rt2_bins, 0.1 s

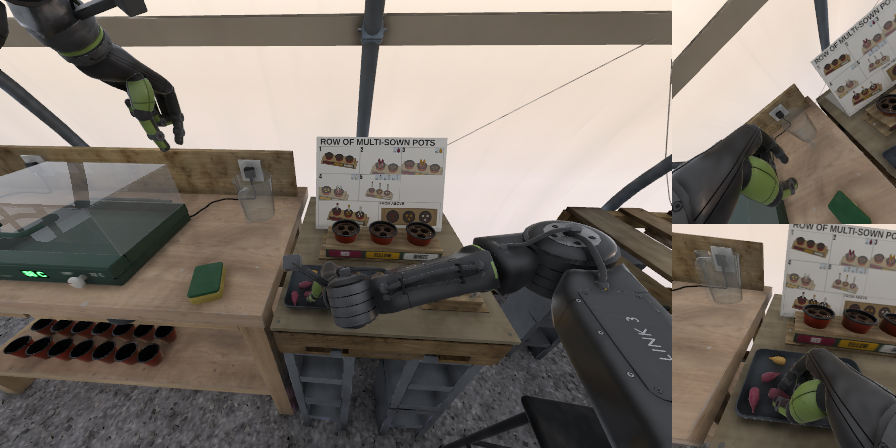R 440 78 22, 12 49 -86, 97 -23 0, 1, tips 15 36 125, 16 60 126, 6 44 70, -10 40 62, -21 39 57. L 508 323 349, 0 0 -100, -100 0 0, 12, tips 15 -28 125, 15 -66 125, 6 -44 74, -10 -40 66, -22 -39 59. Base. Camera 112 5 461, 81 5 -59, 6 -100 0

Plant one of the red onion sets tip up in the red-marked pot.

0 128 128 130 128 128 128 255 128 128 128 128 128 128 128 128 128 128 128 127 128 129 128 128 128 128 128 128 128 223 128 128 128 128 128 128 128 128 128 128 128 128 128 128 128 128 128 128
